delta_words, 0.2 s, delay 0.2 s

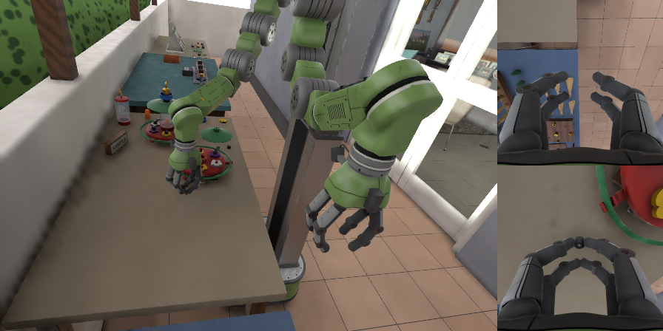R -130 556 686, 0 100 -1, 77 1 63, 11, tips 19 -14 146, 18 13 145, -18 6 143, -18 -6 143. L 200 342 331, 0 100 0, 99 0 15, 36, tips 18 26 146, 18 -26 146, -18 -26 146, -18 26 146. Base. Camera 611, 7 54 84, 99 -13 0

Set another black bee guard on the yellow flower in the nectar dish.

R right 14 up 66 away 32 tipaway 0 close 11t500510496i500485494m500492496r500508496 L right 0 tipaway 0 open 1t500500500i500500500m500500500r500500500 B500500500
